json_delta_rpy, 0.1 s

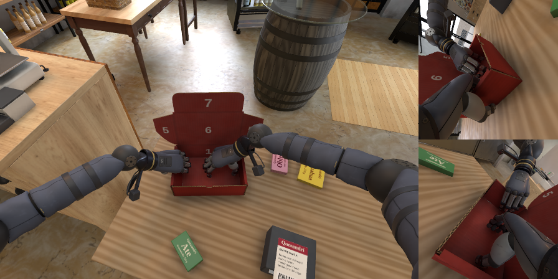R 484 -43 816, 1 1 -100, -5 100 1, 72, tips 16 2 124, 21 89 125, 4 89 125, -13 90 122, -27 91 108. L 494 112 824, 38 -8 -92, -1 100 -9, 17, tips 15 -30 123, 21 -63 123, 4 -62 124, -13 -62 121, -28 -65 109. Base. Head 0 52. Camera 121 1 1480, 62 0 -79, 0 -100 0

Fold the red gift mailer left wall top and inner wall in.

{"right": {"grip": 0.59}, "left": {"position": {"x": -0.6, "y": 0.4, "z": 0.6}, "rotation": {"roll": -1.5, "pitch": -0.1, "yaw": 0.0}, "grip": 0.00}}
